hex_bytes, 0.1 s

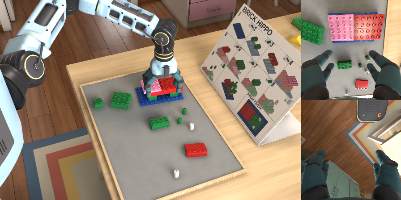R -167 567 39, 0 100 0, 33 0 94, 112, tips 19 -66 131, 19 66 131, -19 66 131, -19 -66 131. L 42 807 885, 0 100 0, 98 0 21, 84, tips 19 49 131, 19 -51 131, -19 -51 131, -19 50 131. Base. Camera 913, 0 70 72, 100 0 0

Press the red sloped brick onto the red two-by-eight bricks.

8008008008008008000008008008008008008008008008008008008006B28678278078078394D68007ED8018008278018008268018007D6801800800800
